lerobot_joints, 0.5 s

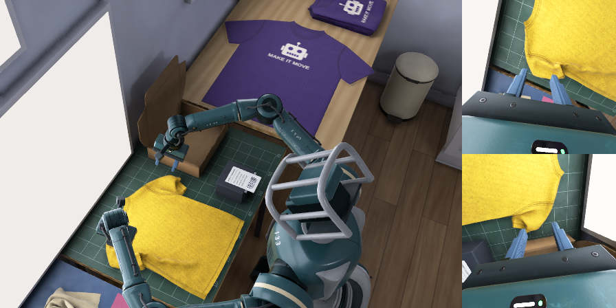R joints 108 24 -116 69 -69 66 -60, 609 -139 143, 19 13 -97, 97 16 21, 50. L joints 92 38 -86 79 90 -79 -37, 589 186 150, 21 -17 -96, -96 -21 -17, 47. Torso joints 266. Base. Camera 12 729 1579, 23 -56 -79, -89 -45 6
{"right_j1.pos": 107.5, "right_j2.pos": 24.0, "right_j3.pos": -115.9, "right_j4.pos": 69.0, "right_j5.pos": -69.2, "right_j6.pos": 66.1, "right_j7.pos": -60.4, "right_grip.pos": 46, "left_j1.pos": 91.7, "left_j2.pos": 37.6, "left_j3.pos": -86.3, "left_j4.pos": 78.8, "left_j5.pos": 89.7, "left_j6.pos": -79.4, "left_j7.pos": -37.5, "left_grip.pos": 43, "t1.pos": 265.6, "forward.pos": 0.0, "left.pos": 0.0, "turn_left.pos": 0.0}

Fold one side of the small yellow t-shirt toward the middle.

{"right_j1.pos": 106.9, "right_j2.pos": 24.3, "right_j3.pos": -115.5, "right_j4.pos": 68.4, "right_j5.pos": -69.8, "right_j6.pos": 67.9, "right_j7.pos": -76.7, "right_grip.pos": 44, "left_j1.pos": 94.2, "left_j2.pos": 36.1, "left_j3.pos": -89.9, "left_j4.pos": 89.9, "left_j5.pos": 88.6, "left_j6.pos": -80.0, "left_j7.pos": -11.5, "left_grip.pos": 43, "t1.pos": 266.5, "forward.pos": -0.2, "left.pos": 0.0, "turn_left.pos": 0.0}
